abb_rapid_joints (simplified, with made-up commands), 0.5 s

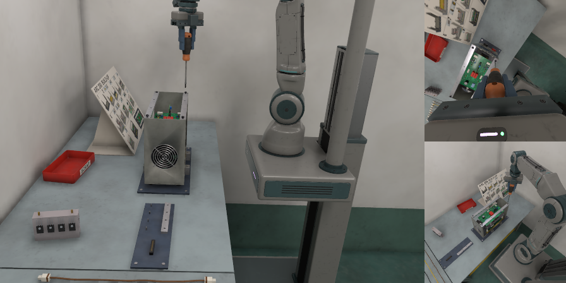R joints 15 1 -13 96 0 83 27, 411 -183 427, 0 0 -100, -82 -58 0, 31. Torso joints 505. Base. Camera 388 1250 639, -6 -92 -38, -100 4 6
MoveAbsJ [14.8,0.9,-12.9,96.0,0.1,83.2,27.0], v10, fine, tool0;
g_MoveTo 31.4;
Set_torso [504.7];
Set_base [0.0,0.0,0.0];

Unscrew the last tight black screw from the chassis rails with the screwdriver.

MoveAbsJ [14.2,1.0,-13.6,95.9,0.3,83.3,85.9], v10, fine, tool0;
g_MoveTo 21.7;
